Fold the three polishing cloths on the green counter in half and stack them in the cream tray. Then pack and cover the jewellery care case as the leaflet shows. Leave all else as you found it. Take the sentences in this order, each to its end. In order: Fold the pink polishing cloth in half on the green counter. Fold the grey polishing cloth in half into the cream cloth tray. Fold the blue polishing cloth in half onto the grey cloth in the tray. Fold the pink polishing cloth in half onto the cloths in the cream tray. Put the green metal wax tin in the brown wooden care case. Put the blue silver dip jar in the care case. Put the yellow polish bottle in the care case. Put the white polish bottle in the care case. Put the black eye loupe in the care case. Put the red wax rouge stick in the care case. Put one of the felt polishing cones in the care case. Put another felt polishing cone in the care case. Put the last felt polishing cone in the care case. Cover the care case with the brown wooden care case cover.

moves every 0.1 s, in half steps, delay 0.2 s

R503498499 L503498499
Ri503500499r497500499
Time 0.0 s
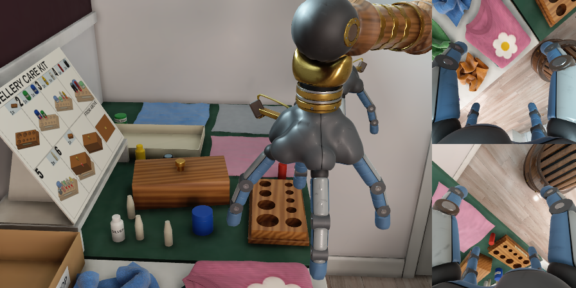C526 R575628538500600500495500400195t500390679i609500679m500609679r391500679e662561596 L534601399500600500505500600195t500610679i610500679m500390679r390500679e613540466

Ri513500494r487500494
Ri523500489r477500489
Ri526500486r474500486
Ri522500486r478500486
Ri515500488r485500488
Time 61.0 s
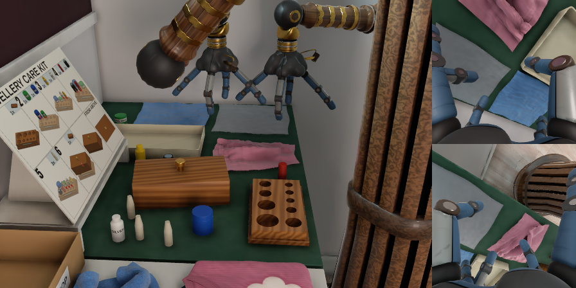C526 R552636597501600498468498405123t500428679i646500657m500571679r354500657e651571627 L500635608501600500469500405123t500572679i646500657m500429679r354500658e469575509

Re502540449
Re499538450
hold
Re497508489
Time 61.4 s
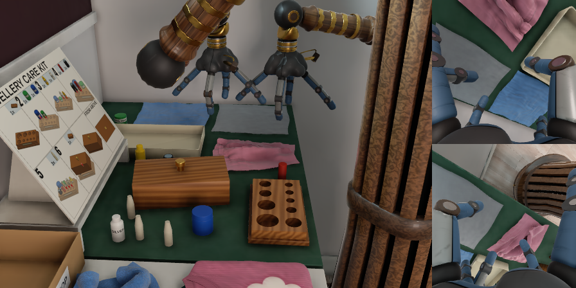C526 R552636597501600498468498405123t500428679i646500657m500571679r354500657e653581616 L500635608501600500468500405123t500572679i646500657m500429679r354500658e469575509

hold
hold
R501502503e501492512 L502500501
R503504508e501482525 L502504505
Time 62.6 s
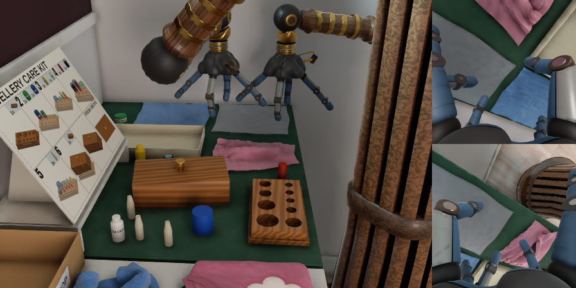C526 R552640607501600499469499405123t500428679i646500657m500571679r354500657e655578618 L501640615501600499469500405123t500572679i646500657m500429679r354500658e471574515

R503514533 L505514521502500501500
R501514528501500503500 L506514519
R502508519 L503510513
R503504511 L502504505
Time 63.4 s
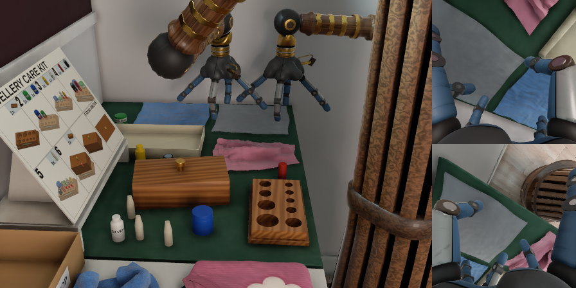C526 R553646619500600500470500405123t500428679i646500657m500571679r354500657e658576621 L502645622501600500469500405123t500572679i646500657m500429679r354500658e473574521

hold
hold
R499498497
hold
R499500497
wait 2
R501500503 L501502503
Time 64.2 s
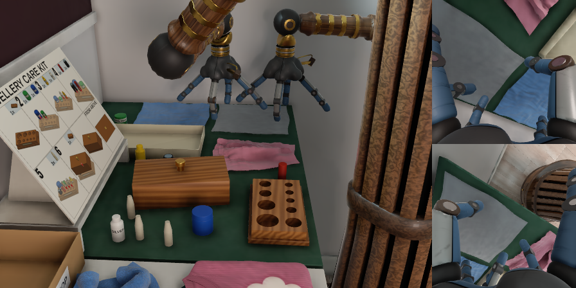C526 R553646619500600500470500405123t500428679i646500657m500571679r354500657e657576621 L503645622501600500469501405123t500572679i646500657m500429679r354500658e473574521

R502504505 L503506508499498502500
R503510513 L505510516
R503514520 L507514522
R503516524 L508516524
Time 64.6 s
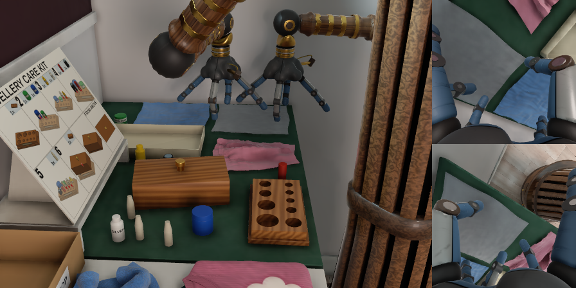C526 R553646620500600500470500405123t500428679i646500657m500571679r354500657e657576621 L503647624500600500470500405123t500572679i646500657m500429679r354500658e474573523

R504518522 L507518526502500501500
R504518522503500499500 L507518526
R504518522 L507516526
R504516522 L505516525
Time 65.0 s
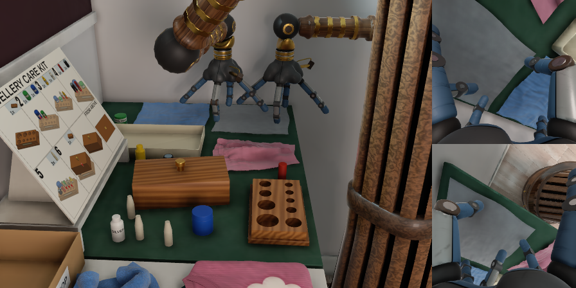C526 R554651625500600500470500405123t500428679i646500657m500571679r354500657e658575621 L504651630500600499470499405123t500572679i646500657m500429679r354500658e476572529

R503514520500500500500 L506516523
R502510514 L505512516
R503506508 L503506508
R501502503
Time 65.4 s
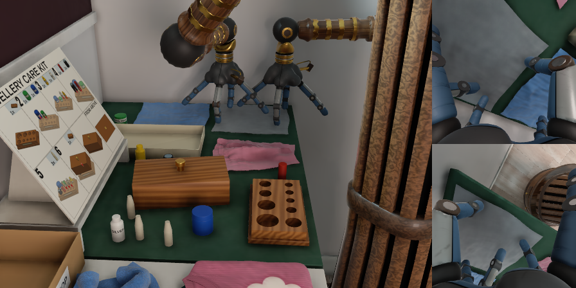C526 R554654630500600500470500405123t500428679i646500657m500571679r354500657e658574622 L505654635500600500470500405123t500572679i646500657m500429679r354500658e480571535

R501500498 L501498498
hold
hold
hold
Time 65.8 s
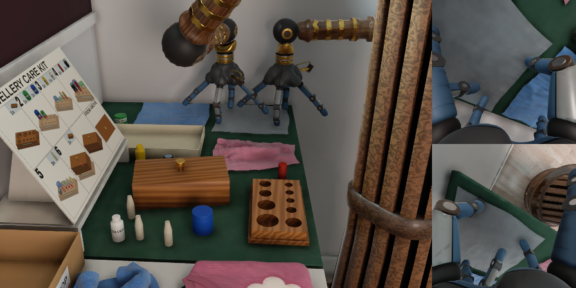C526 R555655631500600500470500405123t500428679i646500657m500571679r354500657e658574622 L506655637500600500470500405123t500572679i646500657m500429679r354500658e480571536

hold
L499498497
hold
L499498497
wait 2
L499500497
R501500498 L499502497
R501502498 L499504497
L501504498
R499500497 L501502498
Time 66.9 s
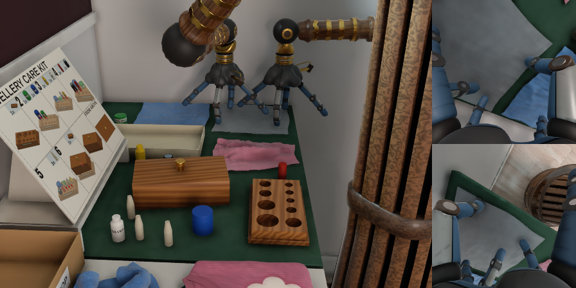C526 R555655631500600500470500405123t500428679i646500657m500571679r354500657e658574622 L506656636500600500470500405123t500572679i646500657m500429679r354500658e480571536

R499500497 L499502497
R499502497 L499504497
hold
R501502498 L500504496
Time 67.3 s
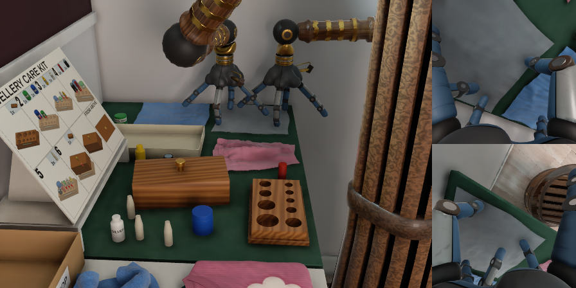C526 R555656631500600500470500405123t500428679i646500657m500571679r354500657e658574622 L506657637500600500470500405123t500572679i646500657m500429679r354500658e481571536

R501502498
R501502498 Lm500499501
R498502499 L501502498t500500501
R498502499
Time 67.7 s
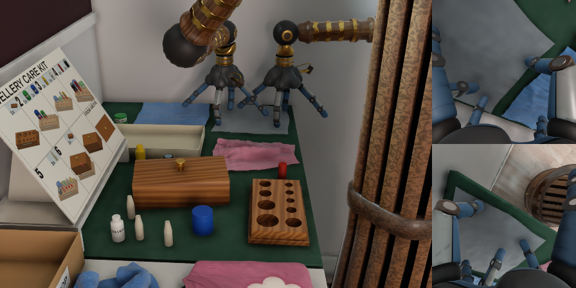C526 R555657631500600500470500405123t500428679i646500657m500571679r354500657e658575622 L506657637500600500470500405123t500572678i646500657m500429678r354500658e481571536

R499502497
R501502498
Rm499501500 Lm500498500
hold
hold
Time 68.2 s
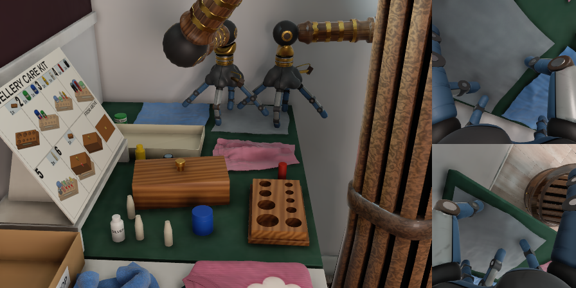C526 R554657631500600500470500405123t500428679i646500657m500571679r354500657e658575622 L506657637500600500470500405123t500572679i646500657m500429679r354500658e481571536

hold
Rm499501501 Lm500497501
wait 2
L500504496t500500499
hold
Lm500497500
Rt500499500
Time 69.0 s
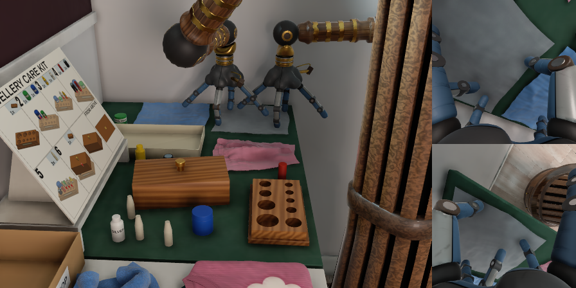C526 R555657631500600500470500405123t500428679i646500657m500571679r354500657e658575622 L506657637500600501470501405123t500571679i646500657m500429679r354500658e481571536

hold
Rt500505500m499495500 Lt500495500m500505500
Rt500511500m500489500 Lt500489501m500511500
Rt500512500m500488500 Lt500488501m500512500
Rt500512500m500494500 Lt500498500m500512500
Rt500512500m500502500 Lt500503500m500512500
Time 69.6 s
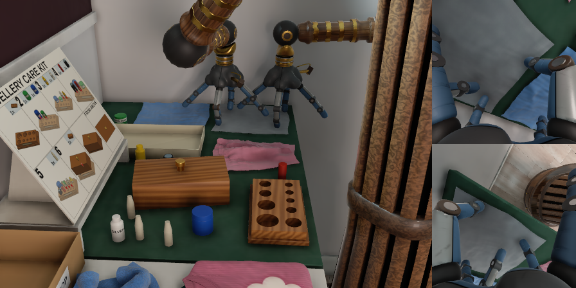C526 R554657631500600500470500405119t500432679i646500657m500571679r354500657e658575622 L506657637500600501470501405120t500569679i646500657m500429679r354500658e481571536

Rt500513500 Lt500499500m500503500
Rt500501500m500497500 Lt500494499i498500502m500504499r502500501
Rt500503498i497500503m500489499r503500503 L500506496t500490499i494500505m500509498r506500505
R498502495t500506497i493500506m500483498r507500506 Lt500489498i492500506m500511498r508500506
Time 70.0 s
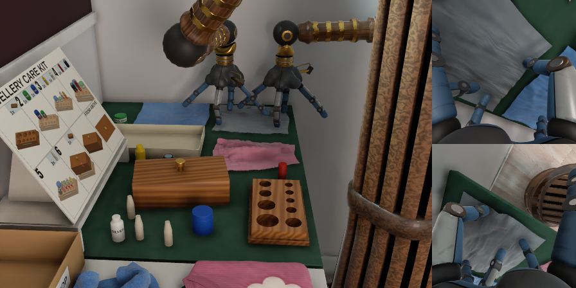C526 R555657632500600500470500405105t500445680i646500657m500569679r354500657e658575622 L506657637500600501470501405111t500567679i646500657m500437679r354500658e481571536

Rt500507498i492500506r507500506 L500504496t500491499i492500506r508500506
Rt500506499i492500506m500489499r508500506 Lt500490499i492500506m500508499r508500506
Rt500505500i492500506m500492500r508500506 Lt500492499i492500506m500508499r508500505
R501500498t500505500i492500505m500493500r508500506 L501504498t500492499i492500505r508500505
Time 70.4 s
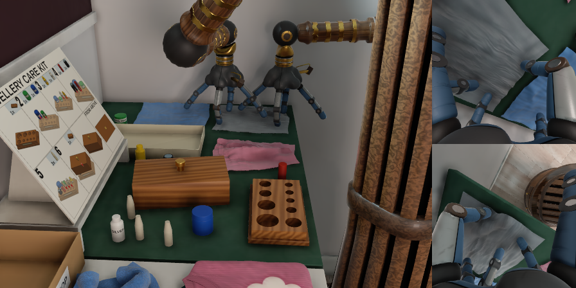C526 R554657631500600500470500405087t500450677i640500662m500557677r359500662e657575622 L505657636500600500470500405096t500560678i639500663m500444677r362500664e481571536

R501502498t500505500i492500505m500493499r508500505 Lt500492499i492500505m500507499r508500505
Rt500505500i492500505m500492499r508500505 Lt500492500i492500505r508500505
Rt500505500i492500505m500492499r508500505 Li492500504m500505500r508500504
Rt500505499i492500505m500493499r508500505 Lt500492499i492500504m500505500r508500504
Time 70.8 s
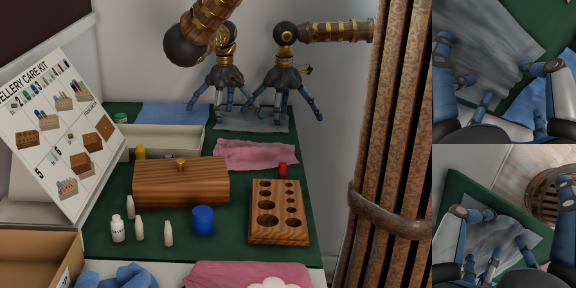C526 R554657631500600500470500405076t500456677i630500669m500552677r368500669e657575622 L505657636500600500470499405085t500555678i629500669m500450677r371500670e481571536

Rt500505499i491500504m500494499r507500504 L502506501t500492499i493500504m500504500r507500504
R500502496t500505499i492500504r504500502 Lt500491499m500504500
Rt500502500i496500502m500499500r501500500 L502504501i495500503r504500502
R501502498t500500501i502500499m500501501r499500499 Lt500491498m500504499
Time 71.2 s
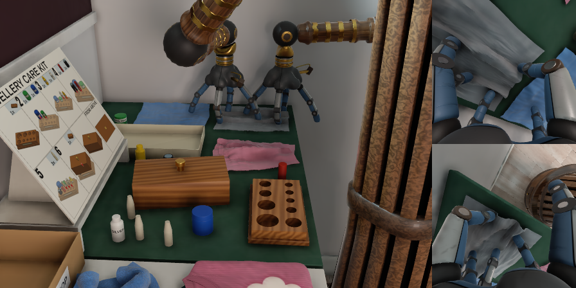C526 R554657631500600501470501405064t500461677i621500674m500544676r378500675e657575622 L505657636499600499470498405077t500553678i620500674m500455677r380500675e481571537

Ri508500496m500502501r495500497 Lt500491498m500504499
Rt500499501i511500494m500503501r492500495
Ri512500493r490500494 Lt500493499m500503500
Rt500498501i511500493m500503501r490500493 Lt500494499
